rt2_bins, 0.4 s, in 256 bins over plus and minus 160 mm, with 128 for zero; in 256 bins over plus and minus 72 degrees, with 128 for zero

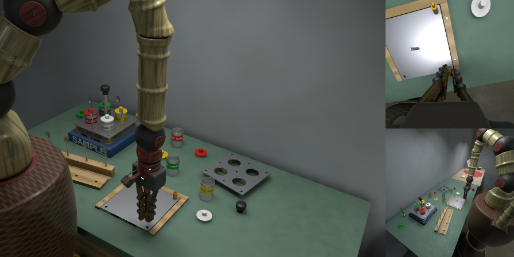R 352 -205 68, 0 0 -100, 0 -100 0, 11. Base. Camera -297 -838 896, 69 52 -50, 64 -77 8

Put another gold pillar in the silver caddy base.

0 128 129 114 128 128 128 255 128 128 128
